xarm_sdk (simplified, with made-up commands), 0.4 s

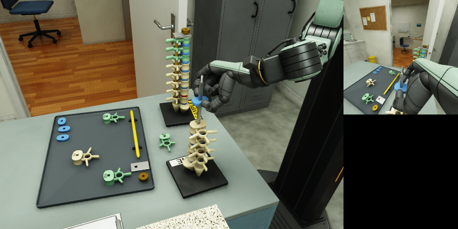R 504 71 277, 58 -10 -81, 1 -99 12, 12, tips 23 34 129, 23 78 131, 8 53 81, -14 50 72. Base. Camera 766 610 686, -26 -75 -60, -95 32 0
arm.set_servo_cartesian([504.1, 70.5, 277.3, 171.4, -34.8, 5.4])
arm.set_gripper_position(88)
arm.move_thumb(22.7, 34.5, 128.9)
arm.move_index(23.2, 78.4, 130.7)
arm.move_middle(7.9, 52.6, 81.3)
arm.move_ring(-13.6, 50.1, 71.9)
base.move(0.0, 0.0, 0.0)

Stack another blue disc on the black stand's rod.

arm.set_servo_cartesian([503.4, 70.9, 212.0, 171.6, -34.8, 5.4])
arm.set_gripper_position(0)
arm.move_thumb(22.8, 37.1, 127.7)
arm.move_index(23.7, 75.1, 129.7)
arm.move_middle(7.9, 52.6, 81.8)
arm.move_ring(-13.7, 50.1, 72.0)
